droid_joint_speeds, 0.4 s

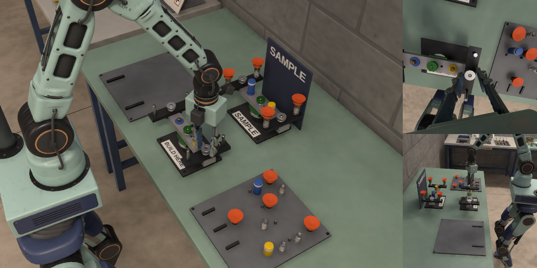R joints -2 21 -7 123 5 36 -40, 426 -32 972, 0 0 -100, 51 -86 0, 37. Torso joints 415. Base. Camera 32 -833 1935, 30 63 -72, 90 -43 0

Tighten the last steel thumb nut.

[0.32, 0.00, 0.37, 0.00, -0.22, 0.00, -1.81, 0.73, 0.002, 0.000, 0.000, 0.000]
